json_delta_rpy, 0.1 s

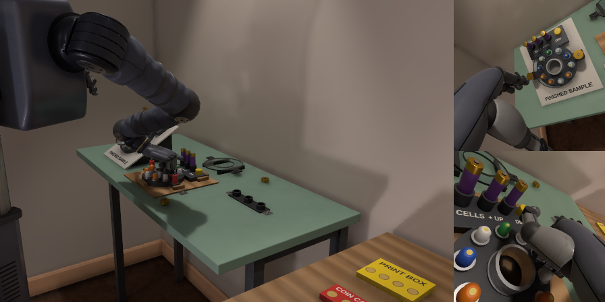R 487 -58 20, 11 -18 -98, 49 -85 21, 0, tips 55 91 68, 20 42 64, 4 41 65, -10 38 58, -24 37 54. L 456 315 275, 1 0 -100, -99 17 -1, 96, tips 15 12 123, 21 -106 124, 4 -106 125, -13 -107 122, -28 -104 102. Base. Camera -576 -919 526, 82 49 -29, 52 -86 1

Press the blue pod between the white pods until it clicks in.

{"right": {"middle": {"middle_x": 1.0, "middle_y": -0.5, "middle_z": -0.8}}}
